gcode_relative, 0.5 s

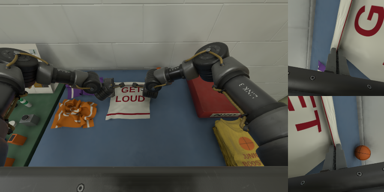R 651 -27 825, 77 2 -64, 64 2 77, 3. L 646 206 826, 76 2 -65, -65 -2 -76, 3. Base. Head 0 54. Camera 123 0 1428, 58 0 -81, 0 -100 0

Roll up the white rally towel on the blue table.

T1 G91 G1 X-3.1 Y-0.2 Z0.5 A0.0 B0.0 C0.0 S8.8
T2 G91 G1 X-3.5 Y-0.5 Z0.7 A0.3 B0.1 C-0.1 S17.5
